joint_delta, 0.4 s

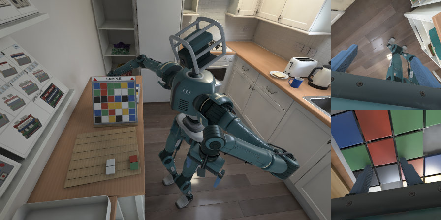R joints 92 83 -126 58 -71 62 -3, 328 -683 35, -1 -1 -100, -44 -90 1, 57. L joints 125 97 -97 128 -75 114 -125, 271 401 295, 0 0 -100, 34 -94 0, 110. Torso joints 473. Base. Camera 583 615 876, -41 -67 -62, -87 50 4

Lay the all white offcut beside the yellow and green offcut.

R564545542540421579496501 B500500500
